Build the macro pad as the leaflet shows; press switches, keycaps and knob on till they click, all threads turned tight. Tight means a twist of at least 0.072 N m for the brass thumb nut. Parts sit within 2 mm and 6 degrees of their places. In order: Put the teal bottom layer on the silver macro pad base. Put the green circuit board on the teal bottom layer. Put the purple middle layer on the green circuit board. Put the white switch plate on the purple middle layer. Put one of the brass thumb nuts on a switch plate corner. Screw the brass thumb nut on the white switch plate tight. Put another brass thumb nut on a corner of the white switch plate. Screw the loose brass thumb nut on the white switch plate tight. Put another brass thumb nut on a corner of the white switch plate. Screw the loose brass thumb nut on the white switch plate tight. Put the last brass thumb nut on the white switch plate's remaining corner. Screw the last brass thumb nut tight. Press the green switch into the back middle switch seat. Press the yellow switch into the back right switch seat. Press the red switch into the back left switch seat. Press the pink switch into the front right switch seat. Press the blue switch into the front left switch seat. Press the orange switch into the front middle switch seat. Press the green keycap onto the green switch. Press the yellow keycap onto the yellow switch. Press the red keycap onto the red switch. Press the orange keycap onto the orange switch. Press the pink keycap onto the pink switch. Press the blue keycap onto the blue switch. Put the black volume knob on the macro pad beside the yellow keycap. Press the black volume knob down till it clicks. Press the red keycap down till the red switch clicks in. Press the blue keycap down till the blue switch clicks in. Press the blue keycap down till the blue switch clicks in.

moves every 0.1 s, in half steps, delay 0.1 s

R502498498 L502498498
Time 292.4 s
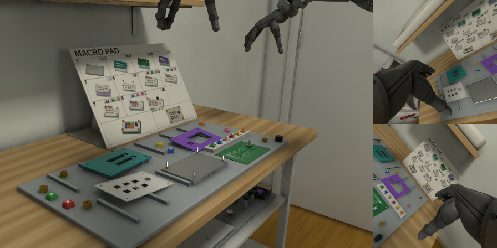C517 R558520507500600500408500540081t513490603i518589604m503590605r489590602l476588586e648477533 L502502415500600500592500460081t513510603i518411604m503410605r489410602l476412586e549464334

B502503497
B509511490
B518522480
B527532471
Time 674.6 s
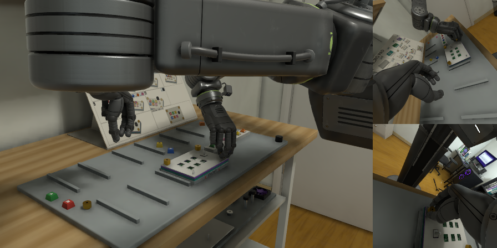C517 R524576442500600500544500410008t514528605i518551605m504546605r492534553l482534548e568509503 L469553408500600500469500405021t513478604i520443605m505444606r492466555l482467550e482501317

Rt501496500i502505500m496504501
Rt498498500i504502501m499505501
Rt493500500i507497500m504506500
Rt490502500i507494500m507506500
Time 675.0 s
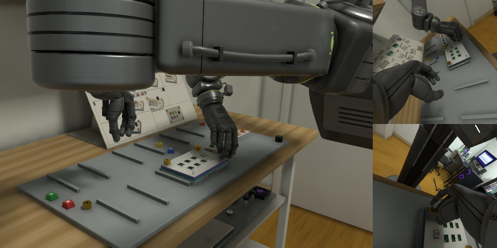C517 R525576443500600500544500410016t514524605i521555605m500551606r492534553l482534548e569509503 L469553408500600500469500405021t513478604i520443605m505444606r492466555l482467550e482501317

Rt492503500i504494500m507504500
Rt497506499i500494499m504499499
Rt503510499i496493499m502494499
Rt506513498i495492498m501491498
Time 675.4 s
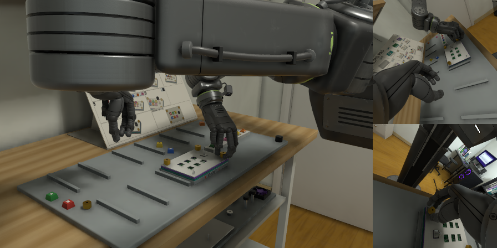C517 R524576442500600500544500410011t505528605i526548605m508554605r492534553l482534548e568509503 L469553408500600500469500405021t513478604i520443605m505444606r492466555l482467550e482501317

Rt508510498i496496499m500492498
hold
Rt507509498i497498499m498494498
Rt507510497m497494498
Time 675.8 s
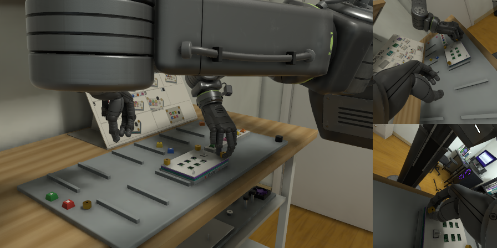C517 R524576442500600500544500410007t508529605i522546605m509551605r492534553l482534548e568509503 L469553408500600500469500405021t513478604i520443605m505444606r492466555l482467550e482501317

Rt507510497i497498498
Ri496498498m497493498
Rt507511496m497493498
Ri496497498
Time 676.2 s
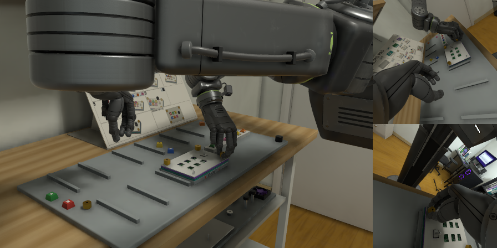C517 R524576443500600500544500410008t510528605i520549605m506549605r492534553l482534548e568509503 L469553408500600500469500405021t513478604i520443605m505444606r492466555l482467550e482501317

Rt506512496m498493498
Rt503500500i499502500m498499500
Rt502497500i502504500m496502501
Rt501496500i502505500m496503501
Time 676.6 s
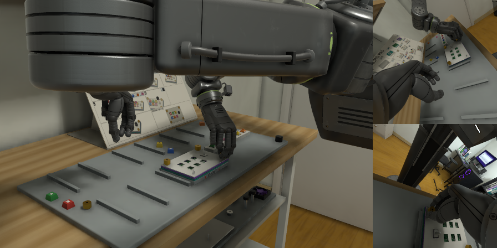C517 R524576442500600500544500410009t514527605i517552605m503547605r492534553l482534548e568509503 L469553408500600500469500405021t513478604i520443605m505444606r492466555l482467550e482501317

Rt499497499i504503500m498504500
Rt495499500i506499500m502506500
Rt491501500i507495500m506507500
Rt491502500i505494500m507506500
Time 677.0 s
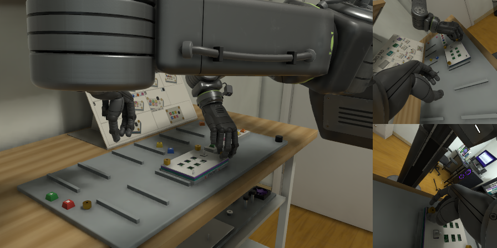C517 R525576443500600500544500410017t512524605i523554605m501552605r492534553l482534548e569509503 L469553408500600500469500405021t513478604i520443605m505444606r492466555l482467550e482501317

Rt495505500i502494500m506501500
Rt501509499i498493499m503495499
Rt505512498i495493498m501491498
Rt508511499i495495499m500491498
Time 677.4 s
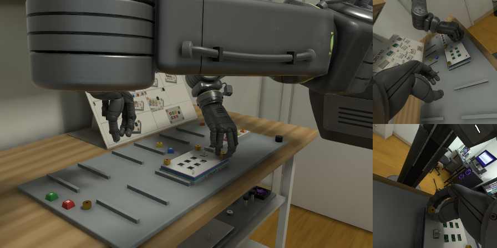C517 R524576443500600500544500410008t505529605i525546605m508553605r492534553l482534548e568509503 L469553408500600500469500405021t513478604i520443605m505444606r492466555l482467550e482501317

Rt508509498m499493498
hold
Rt507510497i497498499m498494498
Rt507510497m497494498
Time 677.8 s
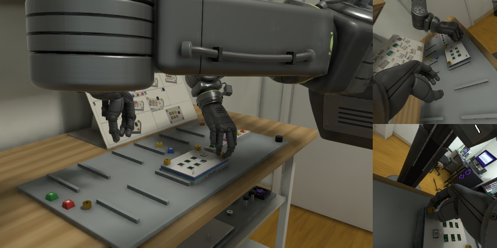C517 R524576442500600500544500410007t508529605i523546605m509551605r492534553l482534548e568509503 L469553408500600500469500405021t513478604i520443605m505444606r492466555l482467550e482501317

Rt507511497i496498498m497493498
Rt508511496m497493498
Ri496497498m498493498
Rm498493498
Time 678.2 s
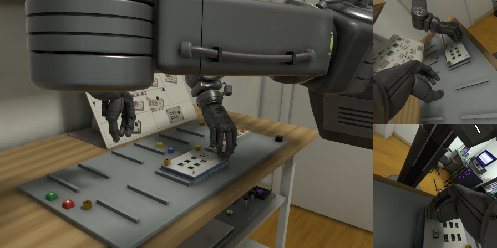C517 R524576442500600500544500410008t512528605i519550605m505548605r492534553l482534548e568509503 L469553408500600500469500405021t513478604i520443605m505444606r492466555l482467550e482501317

Rt502501500i498502500m498499500
Rt502498500i501503500m496501500
Rt502496500i502505500m496503501
Rt500497500i503503500m497503500
